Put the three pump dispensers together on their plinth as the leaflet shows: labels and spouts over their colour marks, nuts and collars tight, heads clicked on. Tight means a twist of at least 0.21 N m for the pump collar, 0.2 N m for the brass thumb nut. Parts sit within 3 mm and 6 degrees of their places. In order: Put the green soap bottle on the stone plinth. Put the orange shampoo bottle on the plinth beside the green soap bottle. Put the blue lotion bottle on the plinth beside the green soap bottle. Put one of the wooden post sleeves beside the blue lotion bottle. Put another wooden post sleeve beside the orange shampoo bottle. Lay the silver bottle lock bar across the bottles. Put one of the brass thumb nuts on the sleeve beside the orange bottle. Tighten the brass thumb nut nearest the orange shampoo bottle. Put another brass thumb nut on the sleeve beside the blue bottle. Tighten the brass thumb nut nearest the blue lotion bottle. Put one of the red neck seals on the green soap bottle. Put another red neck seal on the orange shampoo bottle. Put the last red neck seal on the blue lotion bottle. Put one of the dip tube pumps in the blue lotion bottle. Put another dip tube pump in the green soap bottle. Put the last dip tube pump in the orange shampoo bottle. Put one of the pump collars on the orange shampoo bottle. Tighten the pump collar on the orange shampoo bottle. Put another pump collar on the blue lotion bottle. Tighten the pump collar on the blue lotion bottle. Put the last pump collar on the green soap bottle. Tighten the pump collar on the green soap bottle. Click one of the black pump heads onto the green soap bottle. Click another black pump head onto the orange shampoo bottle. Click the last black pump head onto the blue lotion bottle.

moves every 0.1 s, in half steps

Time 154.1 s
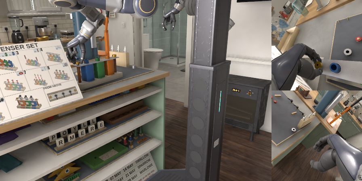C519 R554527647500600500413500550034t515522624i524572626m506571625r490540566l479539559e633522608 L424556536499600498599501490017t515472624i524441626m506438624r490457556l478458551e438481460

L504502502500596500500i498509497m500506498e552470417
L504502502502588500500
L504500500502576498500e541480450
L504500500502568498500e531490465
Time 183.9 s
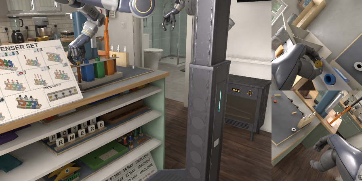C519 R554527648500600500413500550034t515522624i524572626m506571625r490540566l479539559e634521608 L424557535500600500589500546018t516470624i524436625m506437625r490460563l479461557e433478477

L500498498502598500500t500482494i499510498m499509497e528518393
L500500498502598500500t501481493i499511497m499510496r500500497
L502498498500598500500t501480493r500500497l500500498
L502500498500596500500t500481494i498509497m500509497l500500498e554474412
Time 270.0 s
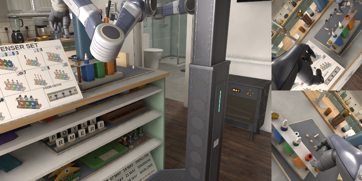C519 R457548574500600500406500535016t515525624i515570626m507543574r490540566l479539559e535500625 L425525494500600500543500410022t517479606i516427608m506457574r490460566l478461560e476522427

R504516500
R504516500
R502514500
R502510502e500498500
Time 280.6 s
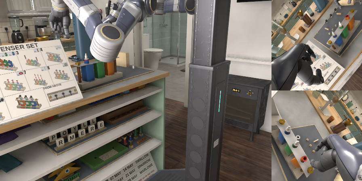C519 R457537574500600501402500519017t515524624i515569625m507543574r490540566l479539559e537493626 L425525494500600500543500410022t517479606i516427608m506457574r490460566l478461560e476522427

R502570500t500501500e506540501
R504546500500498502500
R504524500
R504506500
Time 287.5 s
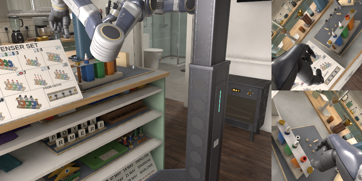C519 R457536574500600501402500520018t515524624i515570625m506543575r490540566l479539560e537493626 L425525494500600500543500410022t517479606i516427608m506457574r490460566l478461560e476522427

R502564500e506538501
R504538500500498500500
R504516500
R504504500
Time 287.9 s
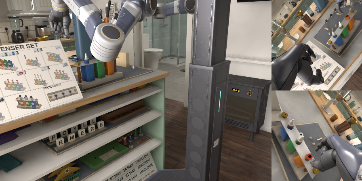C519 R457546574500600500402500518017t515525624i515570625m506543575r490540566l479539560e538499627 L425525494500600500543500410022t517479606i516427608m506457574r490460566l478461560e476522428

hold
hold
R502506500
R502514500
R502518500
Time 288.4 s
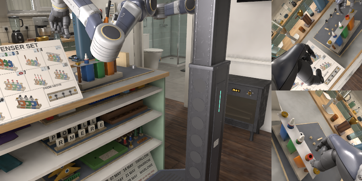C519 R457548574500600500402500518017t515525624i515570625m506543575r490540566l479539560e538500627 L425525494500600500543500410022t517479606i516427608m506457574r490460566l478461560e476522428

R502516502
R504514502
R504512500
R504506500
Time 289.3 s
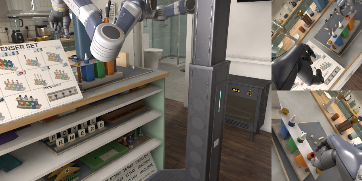C519 R457552574500600500402500518012t515529624i515568625m506543575r490540566l479539560e539502627 L425525494500600500543500410022t517479606i516427608m506457574r490460566l478461560e476522428

Rt500503500i500496500
R502500500t500503500
Rt500503500i500496500
Rt500503500i500496500
Rt500503500i500496500
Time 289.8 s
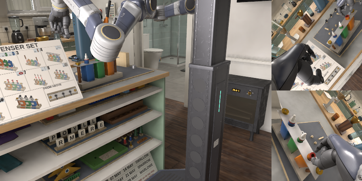C519 R457552574500600500402500518007t515532624i516563626m506543575r490540566l479539560e539502626 L425525494500600500543500410022t517479606i516427608m506457574r490460566l478461560e476522428

Rt500503500i500496500
Rt500503500i500496500
Rt500503500i500496500
Rt500503500i501496500
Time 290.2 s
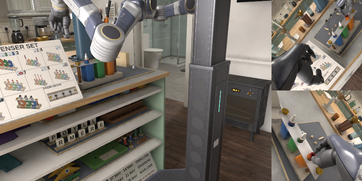C519 R457552574500600500402500518001t515535624i516559626m506543575r490540566l479539560e539502626 L425525494500600500543500410022t517479606i516427608m506457574r490460566l478461560e476522428

Rt500503500i501496500
Rt500503500i501496500
Rt500503500i500495500
Rt500503500
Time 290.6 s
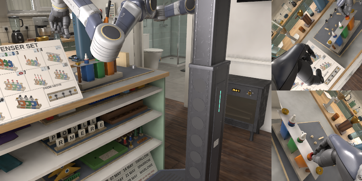C519 R457552574500600500402500518000t515539624i517554626m506543575r490540566l479539560e539502626 L425525494500600500543500410022t517479606i516427608m506457574r490460566l478461560e476522428

Rt500504500
Rt499503500i500498499
Rt500504499i501493498m500500499r500500499l500500499
Rm501500497r500500497l500500497
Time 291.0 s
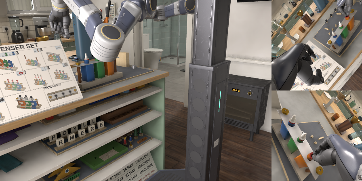C519 R457552574500600500402500518000t515541625i516553626m506543575r490540566l479539560e539502626 L425525494500600500543500410022t517479606i516427608m506457574r490460566l478461560e476522428

hold
R504490500m500500497r500500497
R504476500m500500497r500500497l500501498
R504452500m500500497e496468502
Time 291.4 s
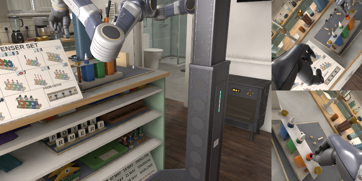C519 R457549574500600500402500518000t515540625i517551625m506544571r491540563l479540557e539501627 L425525494500600500543500410022t517479606i516427608m506457574r490460566l478461560e476522428

R504426500r499501498l500501498e494456501
R502404500i501496498l500500499e494450501
R502398500e494450497
R504402498500504500500i500497499e491450493
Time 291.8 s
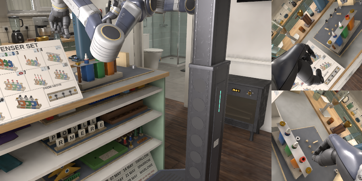C519 R457531574500600500402500518000t515539625i517549625m506543569r490541561l478540555e538491627 L425525494500600500543500410022t517479606i516427608m506457574r490460566l478461560e476522427

R504410500500508500500t500503499i500501500m500500501r500500501l501499501e491452491
R504442500500508500500m500500503r500500503l501499502e491464489
R502484500500510500500l501499503e493490495
R502510500500508500500i500501500m500500503r500500503e494504497
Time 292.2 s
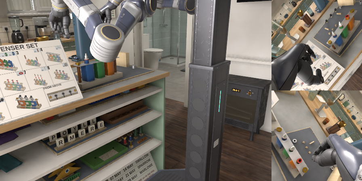C519 R457519574500600500403500525000t515538625i517550625m506543571r490540563l479539557e536484625 L425525494500600500543500410022t517479606i516427608m506457574r490460566l478461560e476522427

hold
Rl500500501
R504500500
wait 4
Rt500503499
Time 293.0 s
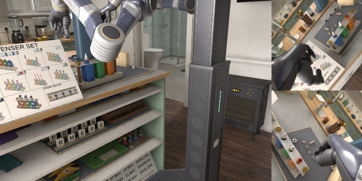C519 R457520574500600500403500525000t515538625i517550625m506543573r490540565l479539559e536484625 L425525494500600500543500410022t517479606i516427608m506457574r490460566l478461560e476522428

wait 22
Ri500502500
hold
hold
hold
hold
hold
hold
hold
hold
hold
hold
hold
Ri500502500
hold
hold
hold
Rt500501499i500503501
Rt500495500i499510502m500500501
Rt500487499i498519502r500500501l500500501
R504502502t500485500i498522501m500500502
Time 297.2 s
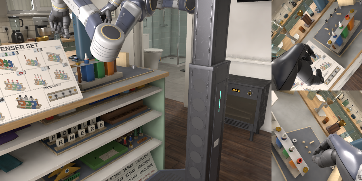C519 R457520574500600500403500525000t515536624i517554626m506543573r490540565l479539559e536484625 L425525494500600500543500410022t517479606i516427608m506457574r490460566l478461560e476522428

R504512502500498500500t500489500i498518500m500500501
R504528500500496500500t500495500
R502554500500494500500t500499500i499500498
R502576500500492500500t500501500e509542509
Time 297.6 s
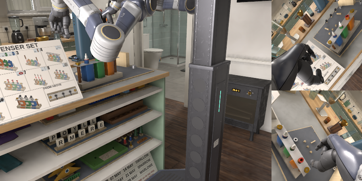C519 R457527574500600500403500523020t515524624i515573627m506543574r490540566l478539560e536488626 L425525494500600500543500410022t517479606i516427608m506457574r490460566l478461560e476522428

R504586502500492500500i500497499e511544507
R504584502500494502500e508544503
R504562500500496502500e506532503
R504540498
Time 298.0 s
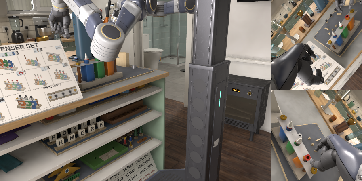C519 R457544574500600500402500518017t515525624i515570626m506543574r490540566l478539560e538497627 L425525494500600500543500410022t517479606i516427608m506457574r490460566l478461560e476522428

R504518500
hold
hold
hold
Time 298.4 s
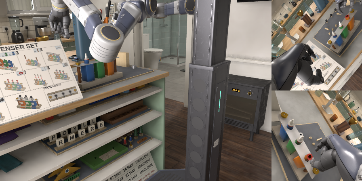C519 R457546574500600500402500518017t515525624i515570626m506543574r490540566l478539560e538498627 L425525494500600500543500410022t517479606i516427608m506457574r490460566l478461560e476523427

hold
hold
hold
R502500500
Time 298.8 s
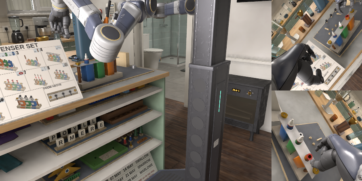C519 R457546574500600500402500518017t515525624i515570626m506543574r490540566l478539560e538498627 L425525494500600500543500410022t517479606i516427608m506457574r490460566l478461560e476523427

R504506500
R504514498
R502516500t500501500
R502516500
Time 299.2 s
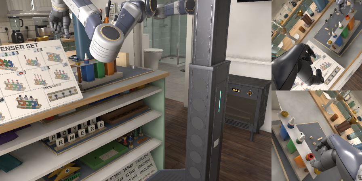C519 R457549574500600500402500518017t515525624i515570626m506543574r490540566l478539560e538500627 L425525494500600500543500410022t517479606i516427608m506457574r490460566l478461560e476523427

R504516500
R504514500
hold
hold
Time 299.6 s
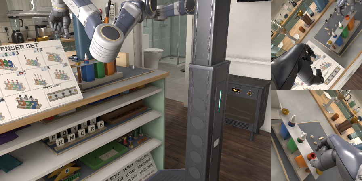C519 R457552574500600500402500518016t515525624i515570626m506543574r490540566l478539560e539502627 L425525494500600500543500410022t517479606i516427608m506457574r490460566l478461560e476523427

Rt500504500i500496500
hold
Rt500504500i500495500
Rt500504500i500495500
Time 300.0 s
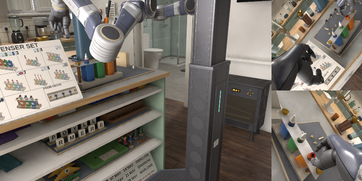C519 R457552574500600500402500518010t515529624i515566626m506543574r490540566l478539560e539502627 L425525494500600500543500410022t517479606i516427608m506457574r490460566l478461560e476523427

Rt500504500i500495500
Ri501495500
Rt500504500i501495500
Rt500504500i501495500
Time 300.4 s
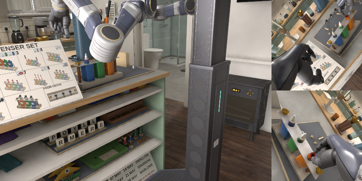C519 R457552574500600500402500518003t515534624i516560626m506543574r490540566l478539560e539502627 L425525494500600500543500410022t517479606i516427608m506457574r490460566l478461560e476523427

Rt500504500i500495500
Rt500504500i500495500
Rt500504500i501495500
Rt500504500i501495499
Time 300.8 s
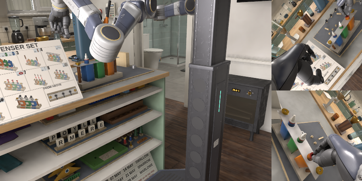C519 R457552574500600500402500518000t515538624i517554626m506543574r490540566l478539560e539502627 L425525494500600500543500410022t517479606i516427608m506457574r490460566l478461560e476523427

Rt500504500
Rt500502500
Rt500505498i501493498m500500499l501500499
Rt500504498i501494498m500500497r500500497l501500497
hold
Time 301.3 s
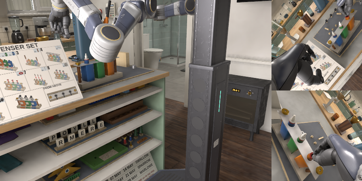C519 R457552574500600500402500518000t515540624i517551626m506543573r490540565l479539559e539502627 L425525494500600500543500410022t517479606i516427608m506457574r490460566l478461560e476523427

Rm500500497r500500497
R502484500m500500497r500501498l500501498
R502464500i500495499r500501498
R504436500i500496499m500500498e496464500
